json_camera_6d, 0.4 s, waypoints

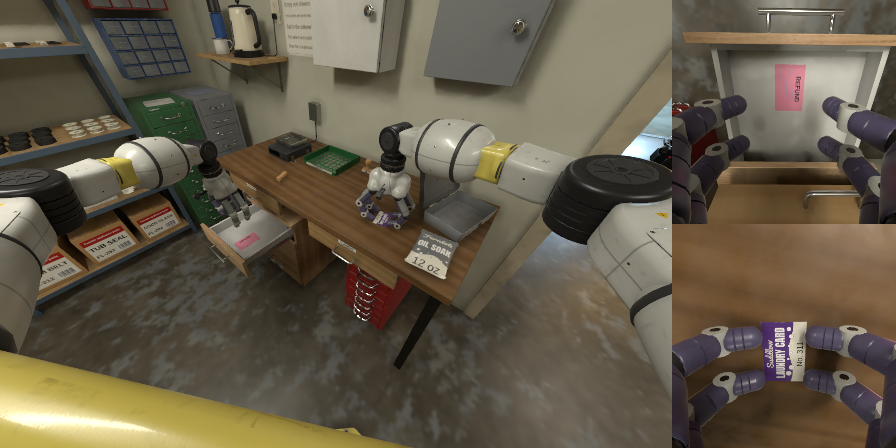R 193 -20 930, 0 74 67, -88 -32 35, 47, tips 29 -36 211, 29 37 210, -29 37 210, -29 -37 210. L -497 -46 1097, 5 69 72, -76 -44 48, 96, tips 29 61 234, 29 -60 234, -29 -61 234, -29 61 235. Camera 1406, 0 -74 -67
{"right": {"position": [0.193, -0.020, 0.930], "rotation": [-0.473, 0.592, -0.652, -0.881, -0.315, 0.353], "gripper": 0.047, "thumb": [0.029, -0.036, 0.211], "index": [0.029, 0.037, 0.210], "middle": [-0.029, 0.037, 0.210], "ring": [-0.029, -0.037, 0.210]}, "left": {"position": [-0.497, -0.046, 1.097], "rotation": [-0.650, 0.571, -0.501, -0.758, -0.440, 0.482], "gripper": 0.096, "thumb": [0.029, 0.061, 0.234], "index": [0.029, -0.060, 0.234], "middle": [-0.029, -0.061, 0.234], "ring": [-0.029, 0.061, 0.235]}}

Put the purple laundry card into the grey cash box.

{"right": {"position": [0.192, -0.019, 0.931], "rotation": [-0.472, 0.592, -0.653, -0.881, -0.315, 0.352], "gripper": 0.030, "thumb": [0.029, -0.033, 0.211], "index": [0.029, 0.032, 0.209], "middle": [-0.029, 0.032, 0.209], "ring": [-0.029, -0.033, 0.209]}, "left": {"position": [-0.497, -0.046, 1.097], "rotation": [-0.650, 0.570, -0.502, -0.758, -0.440, 0.482], "gripper": 0.097, "thumb": [0.029, 0.061, 0.234], "index": [0.029, -0.061, 0.235], "middle": [-0.029, -0.061, 0.234], "ring": [-0.029, 0.061, 0.234]}}
